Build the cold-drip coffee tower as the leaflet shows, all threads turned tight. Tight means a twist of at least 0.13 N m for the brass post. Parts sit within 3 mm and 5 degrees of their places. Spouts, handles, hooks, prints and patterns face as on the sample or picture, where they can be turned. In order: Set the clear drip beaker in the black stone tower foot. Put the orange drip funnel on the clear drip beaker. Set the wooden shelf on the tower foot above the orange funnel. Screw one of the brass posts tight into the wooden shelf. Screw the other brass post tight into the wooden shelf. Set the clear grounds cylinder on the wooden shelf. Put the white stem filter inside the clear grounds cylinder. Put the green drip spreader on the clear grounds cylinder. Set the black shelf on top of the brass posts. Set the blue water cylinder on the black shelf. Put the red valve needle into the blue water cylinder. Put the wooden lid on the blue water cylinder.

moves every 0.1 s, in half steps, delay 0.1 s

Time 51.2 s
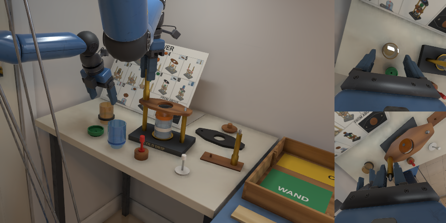C523 R491580502500600500567500425024e482533424 L453609520517592535590500457078e388543442

R499500498
R500500500500500500477
hold
hold
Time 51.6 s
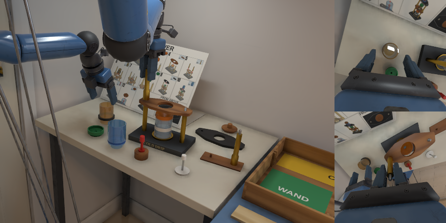C523 R491580502500600500574500432024e482533424 L453609520517592535590500457078e388543442

hold
hold
hold
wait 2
R500498500500544500500
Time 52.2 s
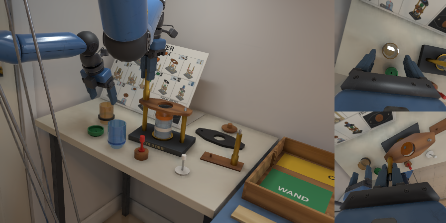C523 R491580502500600500574500432015e482533424 L453609520517592535590500457078e388543442

R500498500500588500500
R500498500500602500500
R500498500500602500500
R500498500500602500500
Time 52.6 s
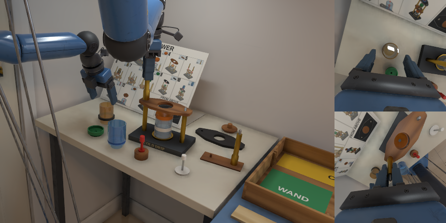C523 R491580502500600500512500401015e482533424 L453609520517592535590500457078e388543442

R500498500500602500500
R500498500500604500500
R500498500500604500500
R498498501500604500500
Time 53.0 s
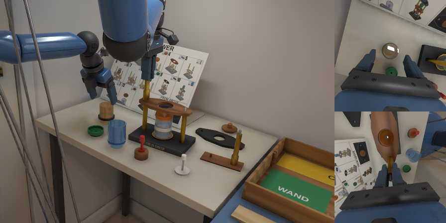C523 R491580502500600500438500421015e482533423 L453609520517592535590500457078e388543442

R498498501500602500500
R500498503500602500500
R501498502500602500500
R501498502500604500500
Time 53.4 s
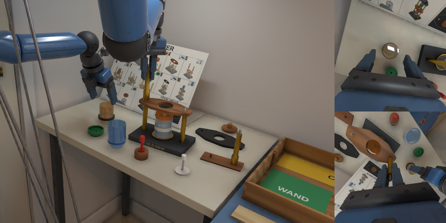C523 R491580502500600500401500487015e482533423 L453609519517592535590500457078e388543442

R501498502500604500500
R501500502500604500500
R501500502500602500500
R501500502500602500500
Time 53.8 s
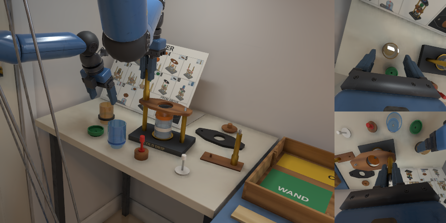C523 R491580502500600500420500560015e482533423 L453609519517592535590500457078e388543442

R501500502500604500500
R501500502500604500500
R501500502500604500500
R503500500500602500500
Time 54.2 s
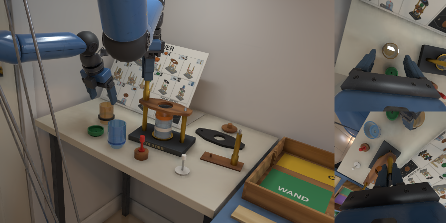C523 R491580502500600500486500599015e482533423 L453609520517592535590500457078e388543442

R503500500500602500500
R503500500500604500500
R503500500500604500500
R503500500500604500500
